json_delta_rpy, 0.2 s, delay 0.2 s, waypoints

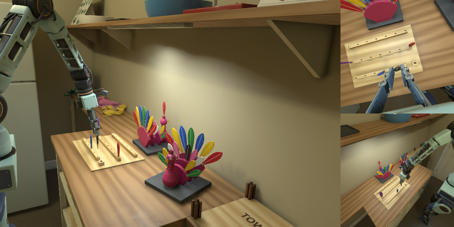R 429 307 999, 21 1 -98, 4 -100 0, 22. Base. Camera 138 -910 1436, 47 84 -27, 87 -48 3

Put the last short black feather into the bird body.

{"arm": {"position": {"x": 45.8, "y": -82.5, "z": 30.0}, "rotation": {"roll": 0.0, "pitch": 0.3, "yaw": -0.1}, "grip": 0.00}}
